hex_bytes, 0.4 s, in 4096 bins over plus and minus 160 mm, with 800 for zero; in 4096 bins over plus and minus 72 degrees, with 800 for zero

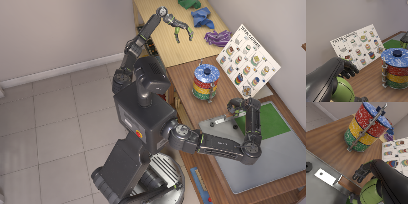R 420 1405 975, -1 100 -1, -34 1 94, 29, tips 15 25 124, 24 69 125, 6 69 125, -10 40 66, -21 39 59. L 155 1217 1407, 19 89 -42, -98 18 -6, 60, tips 15 -9 125, 21 -85 125, 4 -84 125, -12 -85 122, -27 -87 109. Base. Camera 2286, -3 80 60, 100 4 0

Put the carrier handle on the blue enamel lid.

7FE805872800800800CAA80181D8018007BC8008007DB8008008008008008008008008008008008008005F0800800800800800800800800800800800800800800800800800800
